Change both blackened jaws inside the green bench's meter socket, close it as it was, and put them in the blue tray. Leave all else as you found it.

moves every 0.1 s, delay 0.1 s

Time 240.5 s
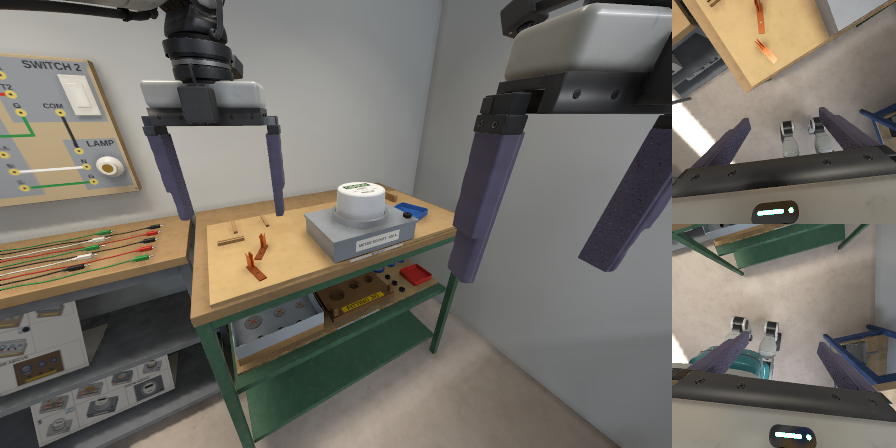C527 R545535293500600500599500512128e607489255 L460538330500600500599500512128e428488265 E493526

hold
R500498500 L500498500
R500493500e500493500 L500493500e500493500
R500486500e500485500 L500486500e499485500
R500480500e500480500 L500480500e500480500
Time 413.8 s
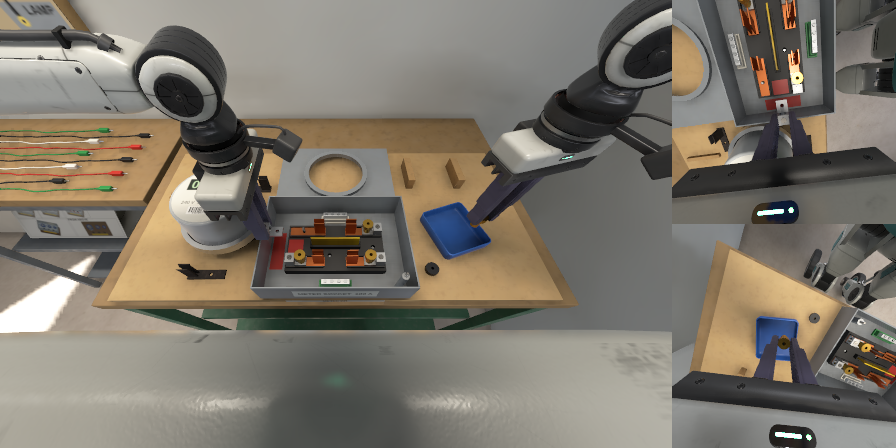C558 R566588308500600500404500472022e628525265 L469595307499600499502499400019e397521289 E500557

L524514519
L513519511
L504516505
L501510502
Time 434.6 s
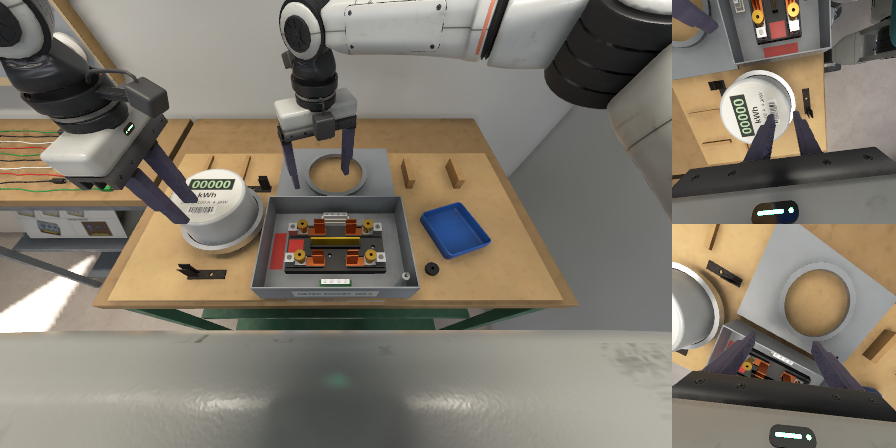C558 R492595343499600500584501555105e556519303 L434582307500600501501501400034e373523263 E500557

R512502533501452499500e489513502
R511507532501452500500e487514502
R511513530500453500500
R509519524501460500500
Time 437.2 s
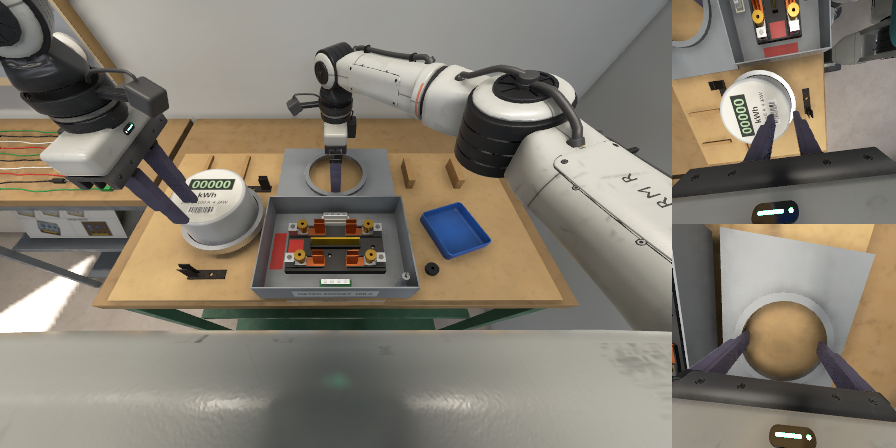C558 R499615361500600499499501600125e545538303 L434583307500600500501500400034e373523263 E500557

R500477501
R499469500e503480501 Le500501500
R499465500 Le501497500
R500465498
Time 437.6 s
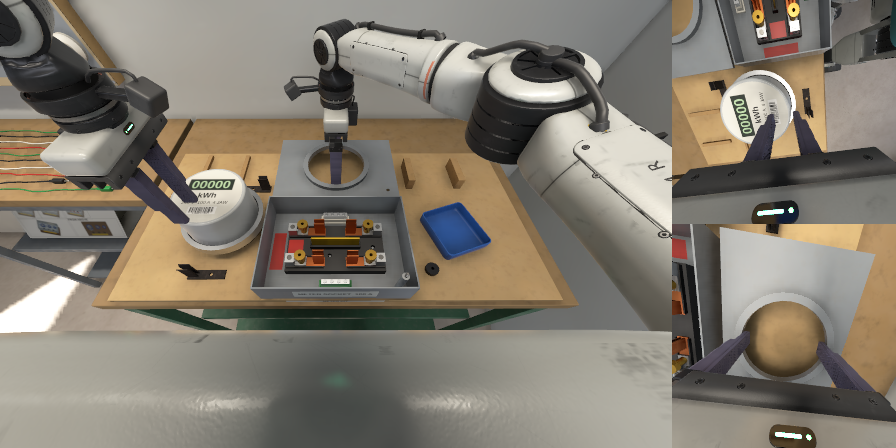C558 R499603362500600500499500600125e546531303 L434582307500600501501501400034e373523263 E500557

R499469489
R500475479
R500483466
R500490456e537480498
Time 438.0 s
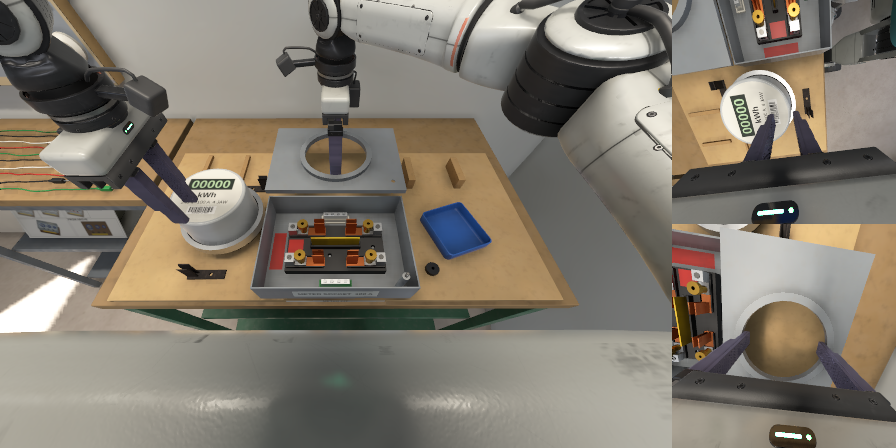C558 R499594350500600500499500600125e556524304 L434582307500600500501500400034e373522263 E500557

R500493450
R500494447
R499495447
R499495447499499501500e518488495
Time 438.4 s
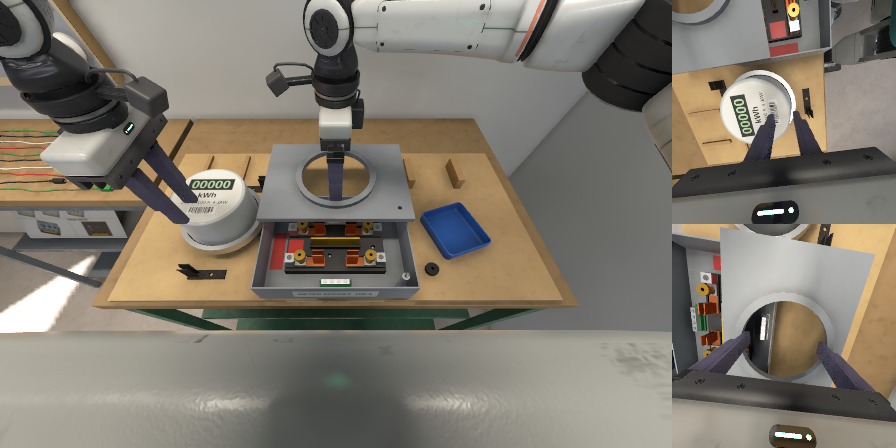C558 R499593328500600501499499600125e569518303 L434583307500600500501500400034e373522263 E500557

R499495448e514487495
R500497449e509490496
R499499457
R499502466
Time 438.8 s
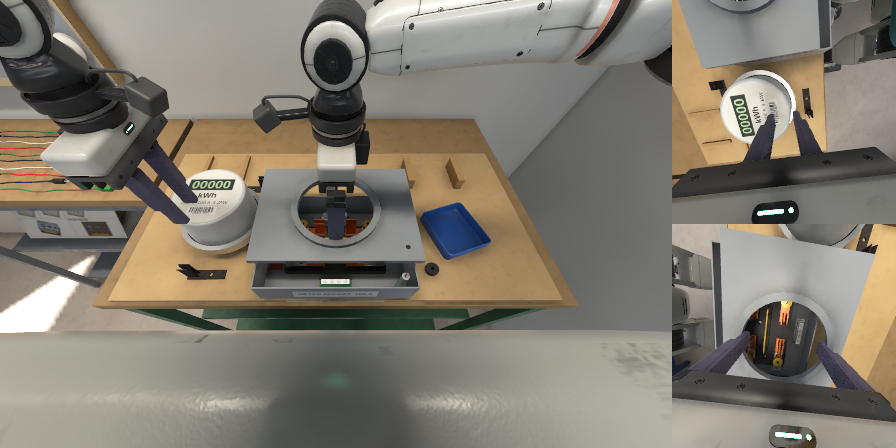C558 R500592310500600501499499600125e574513301 L434583307500600501501501400034e373522263 E500557

R499502480
R499502490
R499501497
R500501499
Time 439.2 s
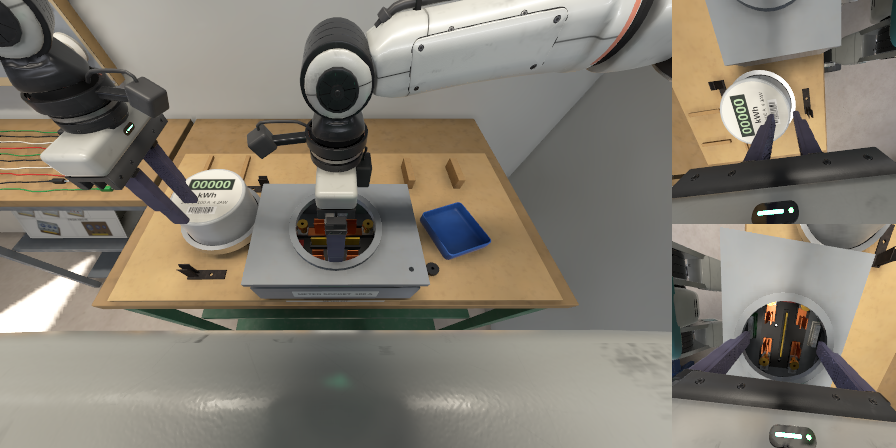C558 R500594304500600500499500600125e574513301 L434583307500600500501500400034e373522263 E500557

R500500500
hold
hold
R500499500
hold
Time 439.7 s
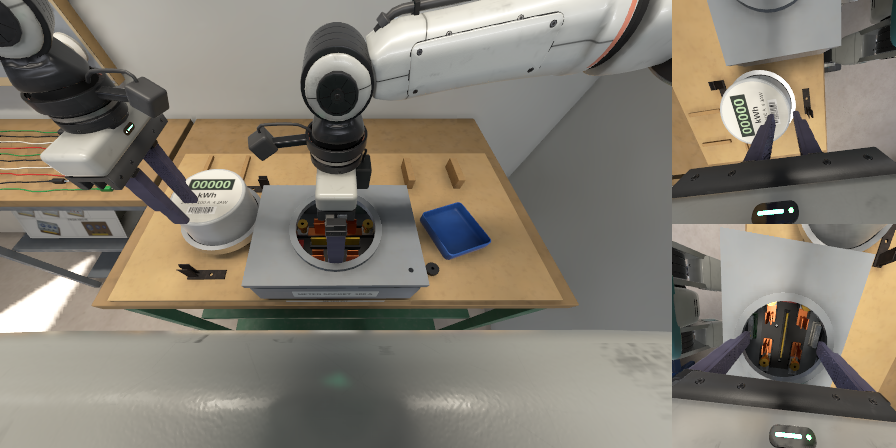C558 R500594304500600500498500600125e574514301 L434583307500600501501501400034e373522263 E500557

hold
R500500500
R500503500
R500507500
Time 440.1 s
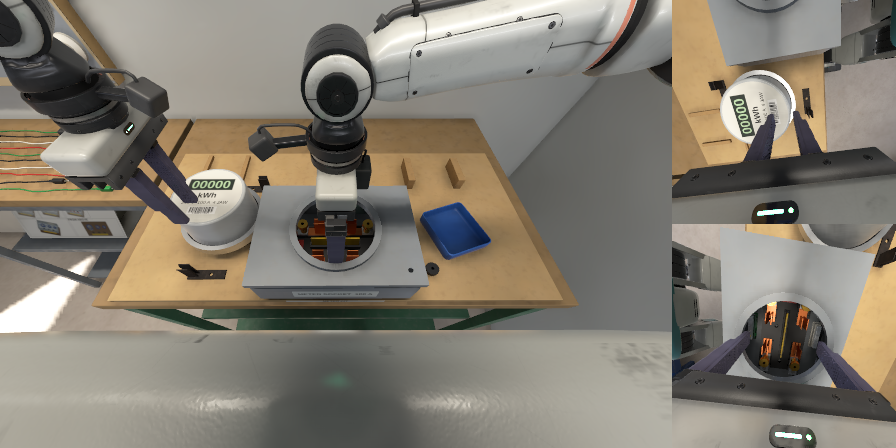C558 R500595304500600500498500600125e574514301 L434583307500600501501501400034e373522263 E500557

R500509500
R500509500500501499500
R500509500
R499506500
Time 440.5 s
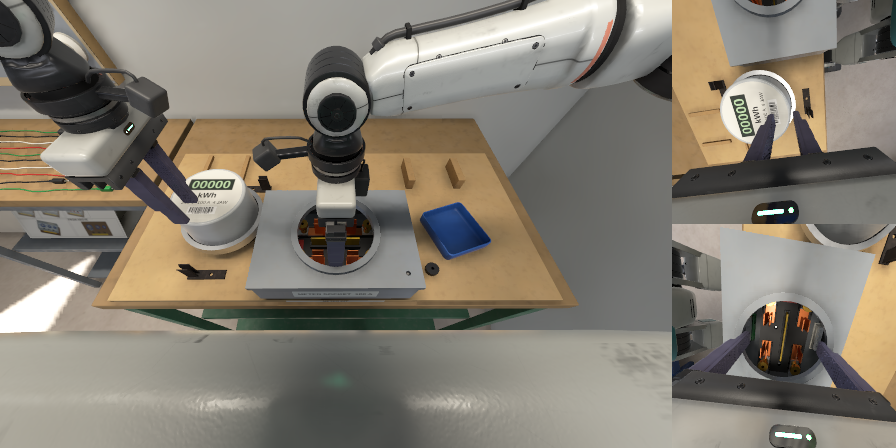C558 R500600304501600500499500600125e573517302 L434583307500600501501501400034e373522263 E500557

R500503500
R500500500
hold
hold
R500499500501500500490
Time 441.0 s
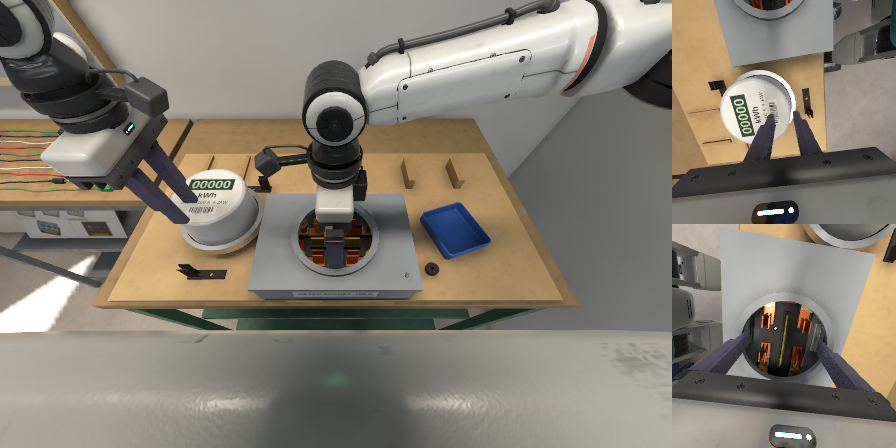C558 R500601304500600500499500600125e573518302 L434583307500600501501501400034e373522263 E500557

R500499500501500500490
R500499500500500500490
R500499500500500500490
R501500500501500500493
hold
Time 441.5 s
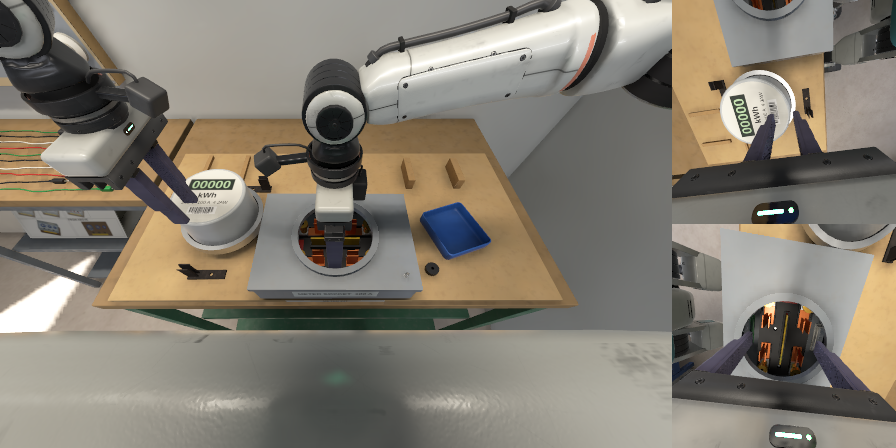C558 R500601304500600500499500600115e573517302 L434583307500600501501501400034e373522263 E500557

R500500500500500500500
hold
hold
hold
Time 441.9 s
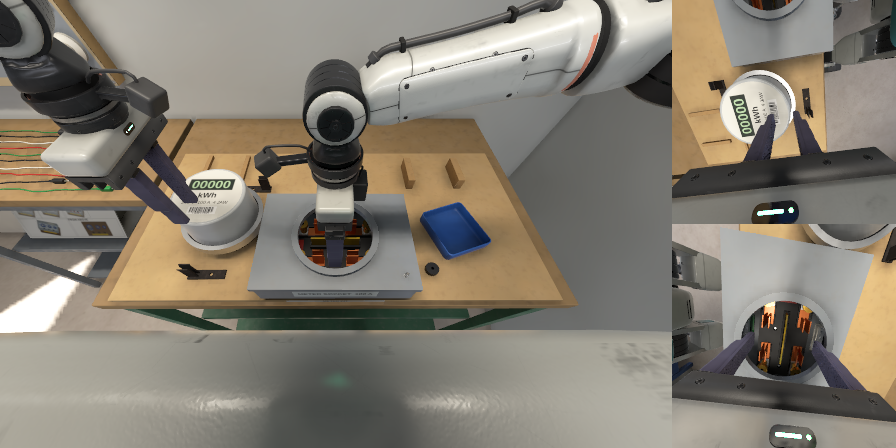C558 R500601304500600500499500600108e573517302 L434583307500600501501501400034e373522263 E500557

R500498500
R500493500
R504486499500498500460e505489496
R510480497500494500460
R520481495500488500460
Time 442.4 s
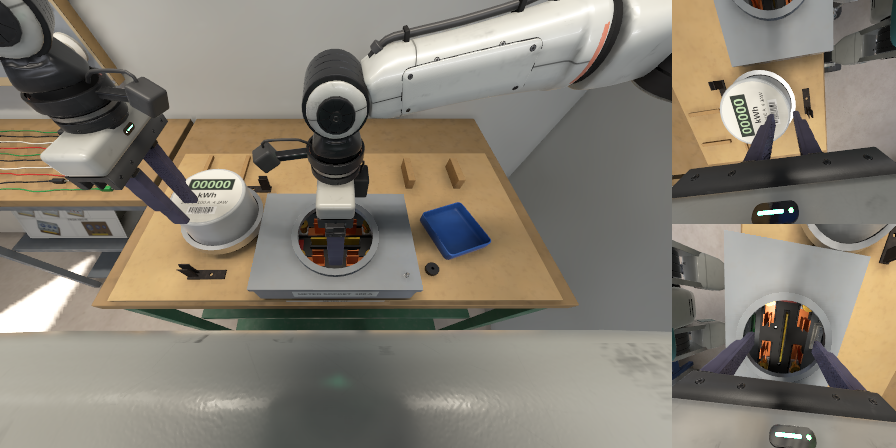C558 R501596304500600500497500600108e575513301 L434582307500600501501501400034e373522263 E500557

R533487492500480500500
R544493490500474500460
R549496489500471500466
R551499488499470499500e549505477
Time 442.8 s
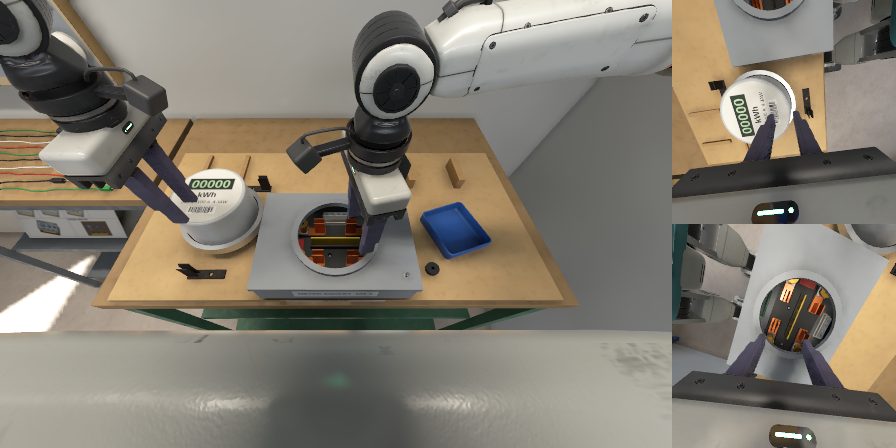C558 R516591301499600501465499594068e594514295 L434582307500600501501501400034e373522263 E500557

R551501488499470499500e548506472
R550502488500470499500e546509468
R550504488500471499500e543514465
R543509490500475499500e536514467
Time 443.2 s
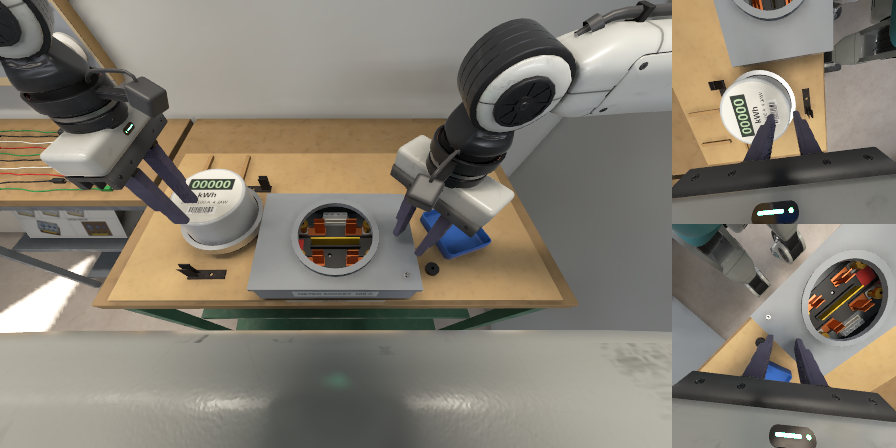C558 R538592296499600501428499569040e615519281 L434582307500600500501500400034e373522263 E500557

R532518493500480499500
R520526496500487499500
R509533498
R502532500
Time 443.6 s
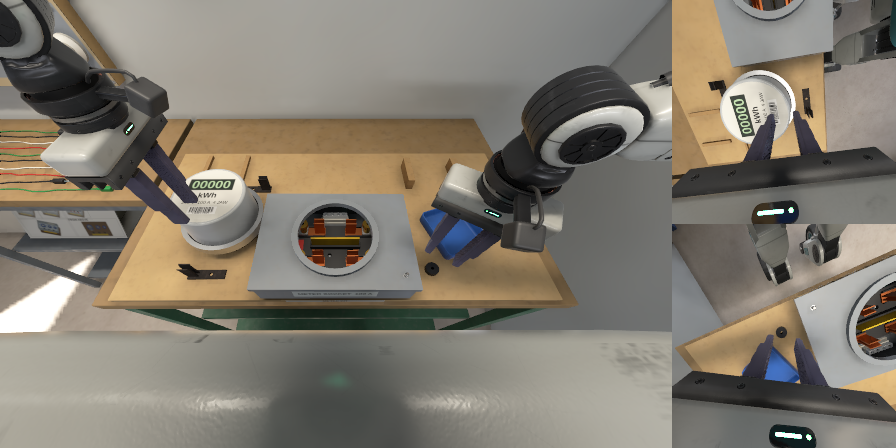C558 R551603293500600500413500549040e623526273 L434583307500600501501501400034e373522263 E500557

R500523501
R500513500500500500500
R500506500
hold
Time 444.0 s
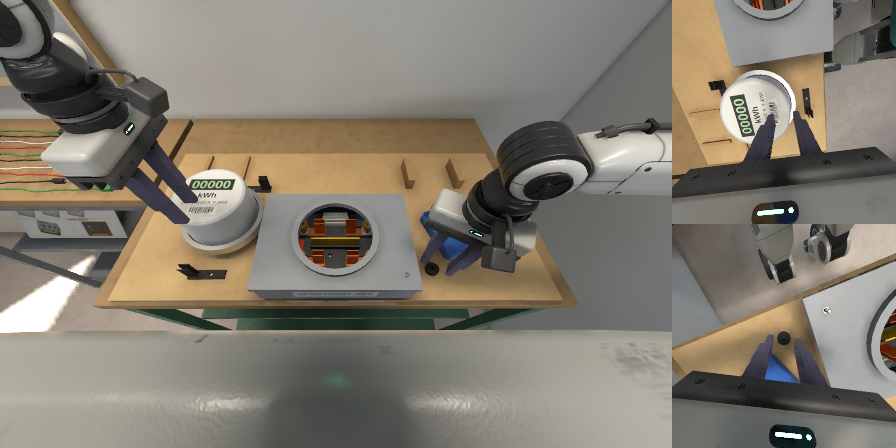C558 R551610293500600500413500549040e622529274 L434583307500600501501501400034e373522263 E500557

hold
hold
R500504500
R500508501
R500512501
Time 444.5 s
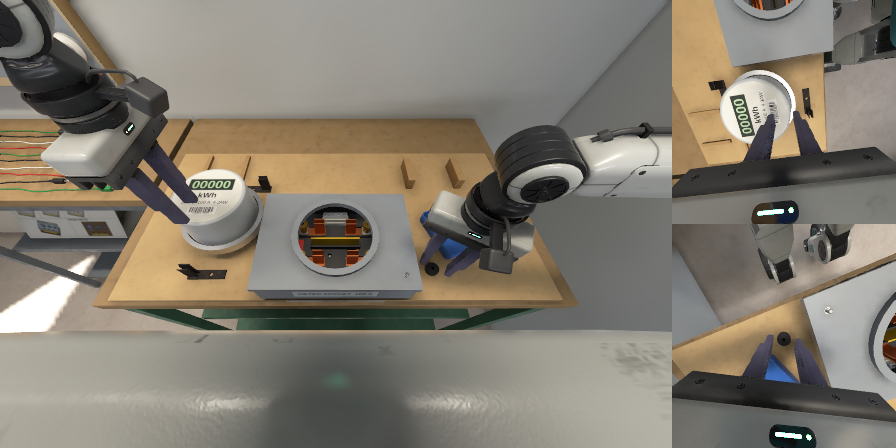C558 R551611293500600500413500549040e622530275 L434583307500600501501501400034e373522263 E500557

R500514501
R501512500
R501507500
R500503500
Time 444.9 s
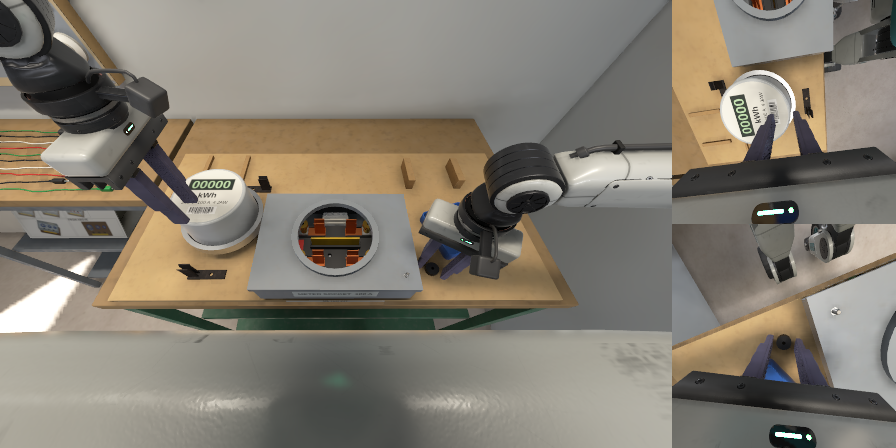C558 R551616293500600500413500549040e622532275 L434583307500600501501501400034e373522263 E500557

hold
hold
R500500500500500500460
hold
hold
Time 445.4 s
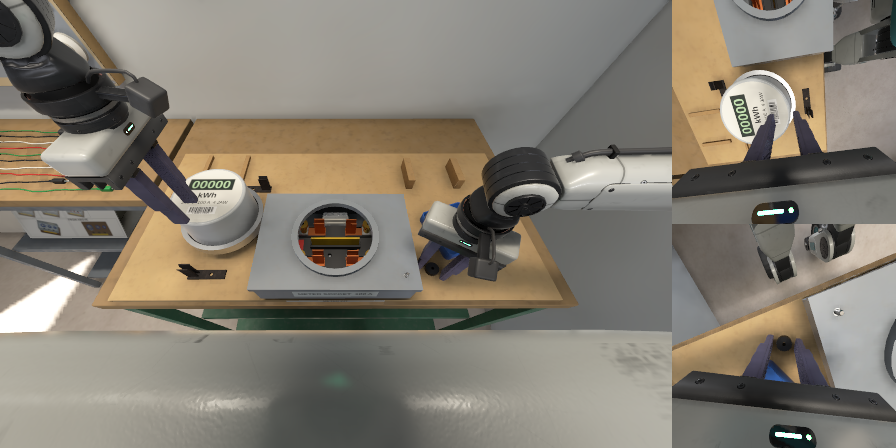C558 R551617293500600500413500549040e622532275 L434583307500600501501501400034e373522263 E500557

hold
hold
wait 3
R500495500
R500488500e500491499
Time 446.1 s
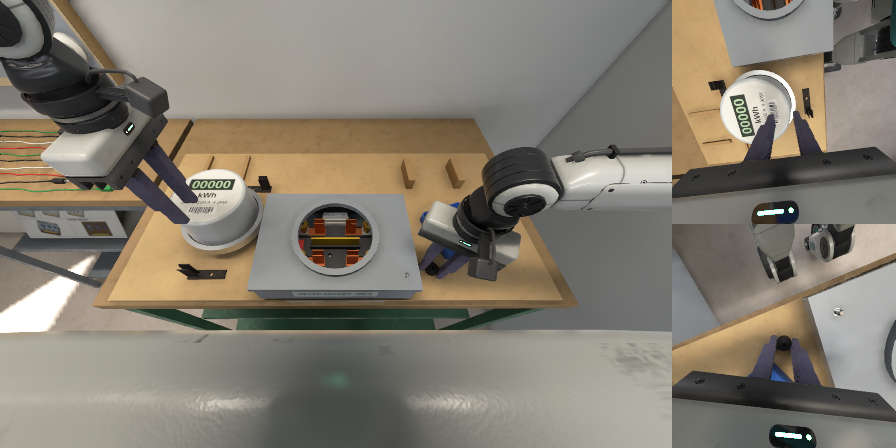C558 R551617293500600500413500549026e622532275 L434583307500600501501501400034e373522263 E500557

R500479500
R500472500500499500500
R498468499500493500500
R496469498500485500500
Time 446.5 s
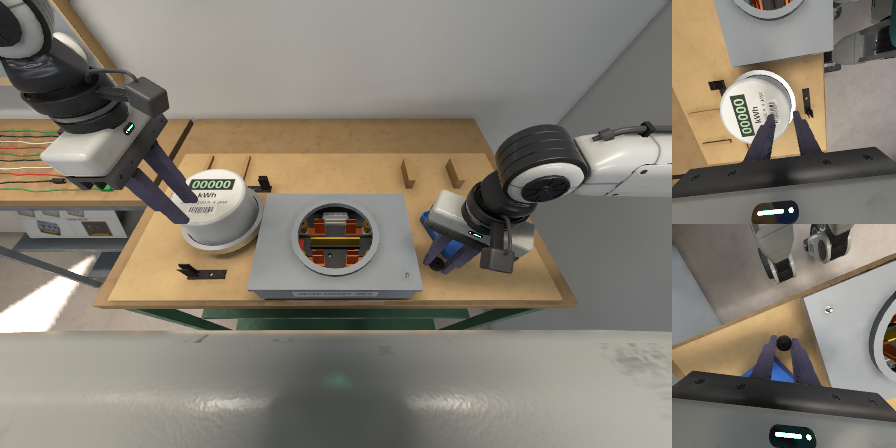C558 R551606294500600501412499547026e623527274 L434583307500600501501501400034e373522263 E500557

R493473497500473499500
R491476495499463499500
R488480494499458500500e491490508
R485485493500456500500e490490510
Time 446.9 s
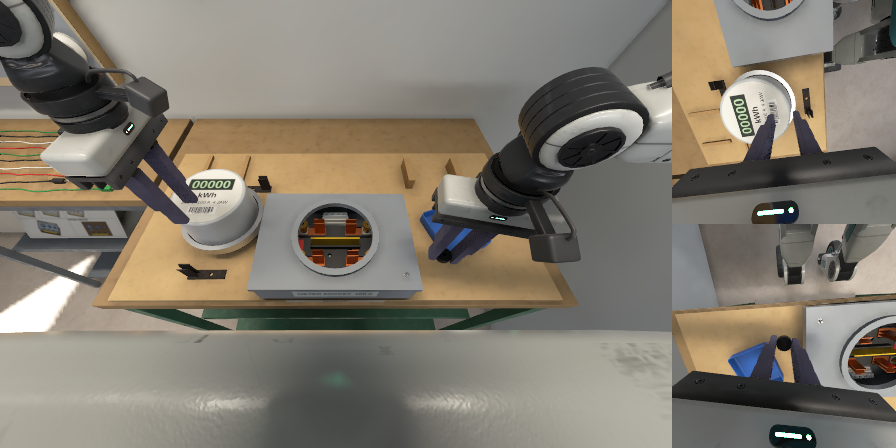C558 R548595292500600500400500504026e620522276 L434583307500600501501501400034e373522263 E500557

R482491491500454500500e488492513
R479495489500454500500e485495516
R477498489500454500500e483497518
R478500489500455500500e481499518
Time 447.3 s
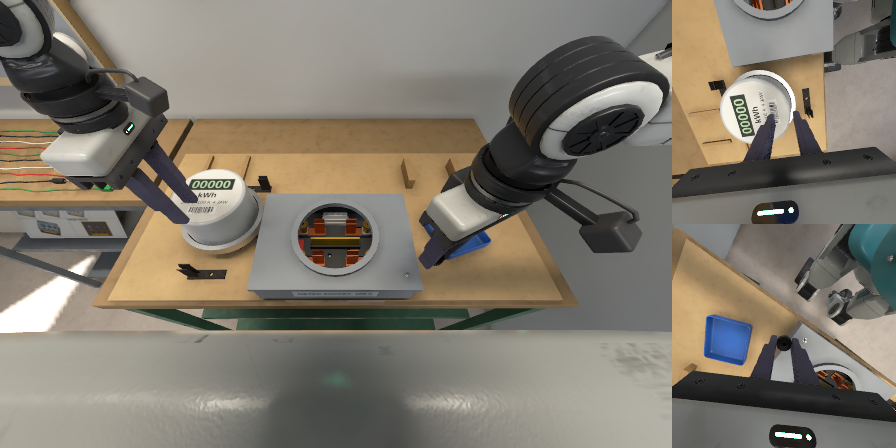C558 R539591287500600501420501440026e613519283 L434582307500600501501501400034e373522263 E500557

R481503490499462500500e483501516
R486504493499471500500
R492504497500483501500
R496504499500493501500
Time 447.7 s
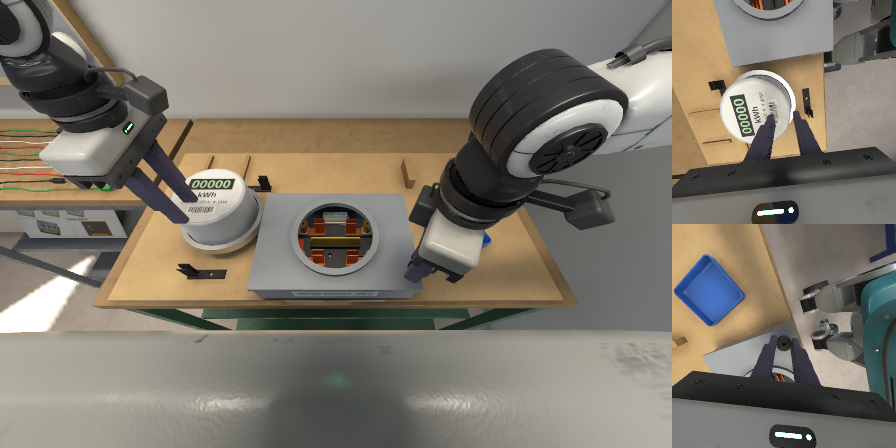C558 R532592284500600500460500408026e607520288 L434582307500600501501501400034e373522263 E500557

R499503499
R500502500
R500502500
hold
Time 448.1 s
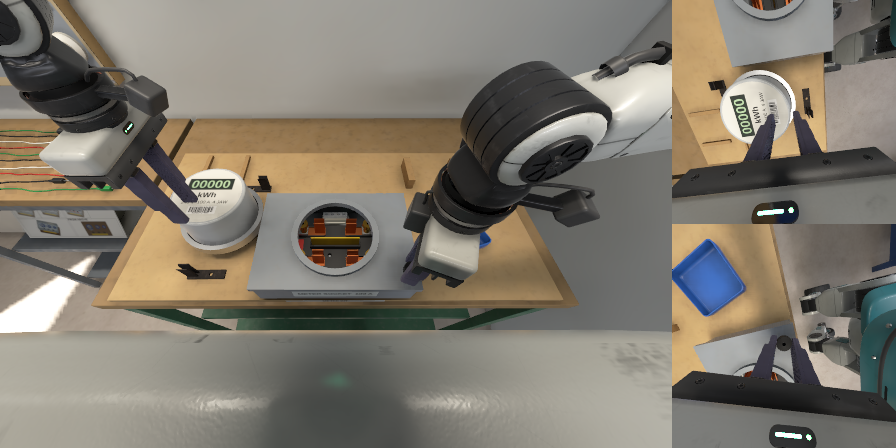C558 R532593284500600500463500407026e607520288 L434582307500600501501501400034e373522263 E500557

hold
hold
R500501500
R500503500
R500506500
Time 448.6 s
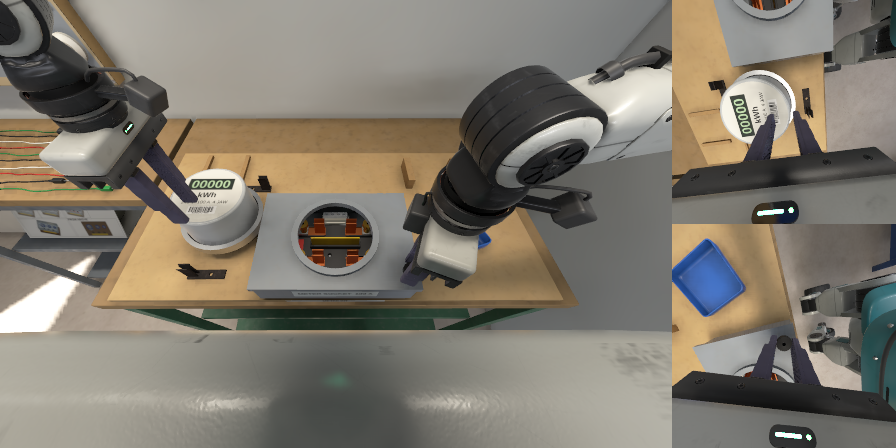C558 R532594284500600500463500407026e607521289 L434582307500600501501501400034e373522263 E500557

R500507500
R500507500
R500507500
R500508501
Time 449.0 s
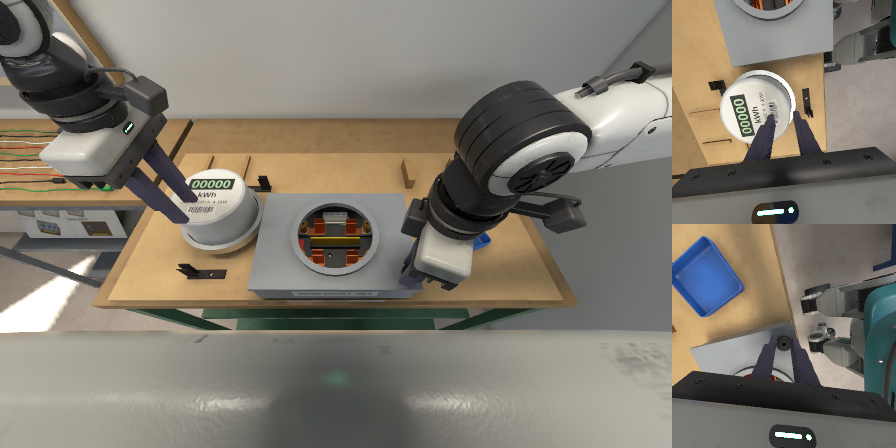C558 R532596284500600500463500407026e607522289 L434582307500600501501501400034e373522263 E500557

R500509501500500500500
hold
hold
R500505500
R500502500
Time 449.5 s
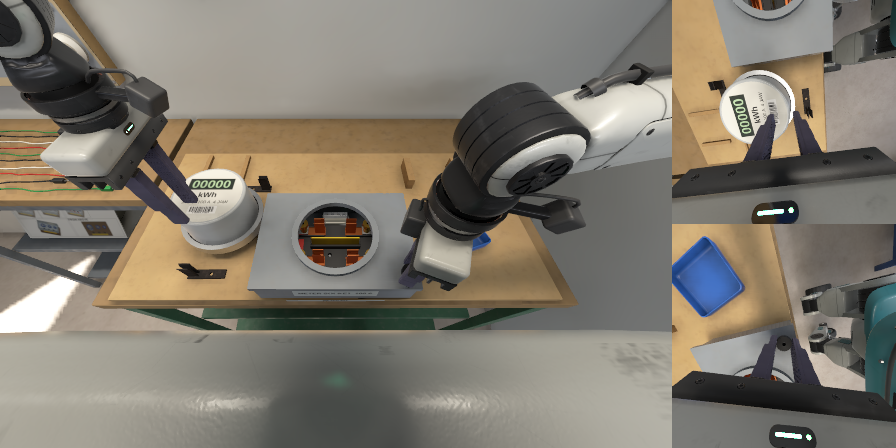C558 R532596284500600501463501407026e606522289 L434582307500600501501501400034e373522263 E500557

R501502500
hold
R501502501
hold
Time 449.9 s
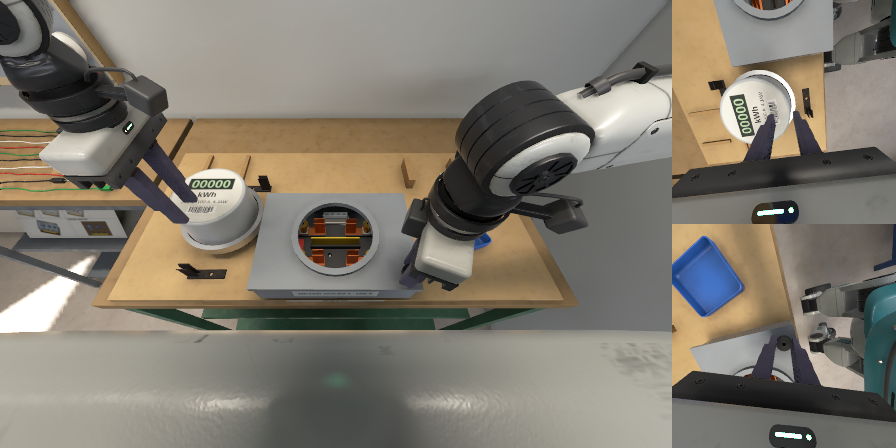C558 R532596284499600500463500407026e607522289 L434582307500600501501501400034e373522263 E500557

R501502502
R500501501
hold
R499500500
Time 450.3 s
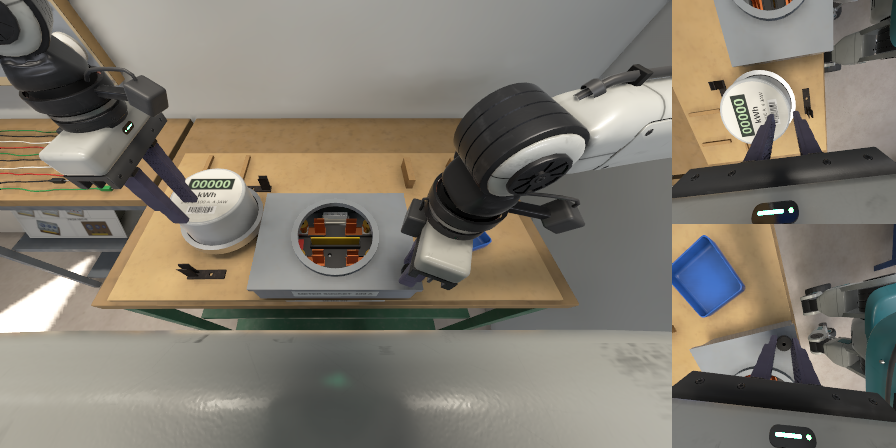C558 R532596284500600500463500407026e607522289 L434582307500600501501501400034e373522263 E500557

hold
R499500499
hold
R499499499
